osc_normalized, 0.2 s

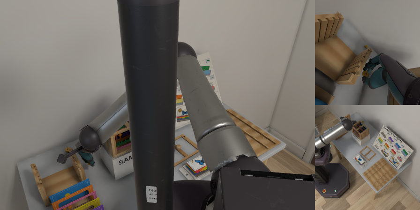R 377 467 66, 10 -10 -99, 71 71 0, 16, tips 15 30 124, 24 61 126, 6 62 126, -10 41 61, -21 40 55. Base. Camera -286 121 811, 81 10 -57, 12 -99 -1

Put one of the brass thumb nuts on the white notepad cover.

[-0.011, 0.014, 0.187, 0.000, 0.000, 0.000, 0.98, 0.000, 0.000, 0.000, 0.000, 0.000, 0.000, 0.000, 0.000, 0.000, 0.000, 0.000, 0.000, 0.000, 0.000, 0.000, 0.000, 0.000, 0.000]
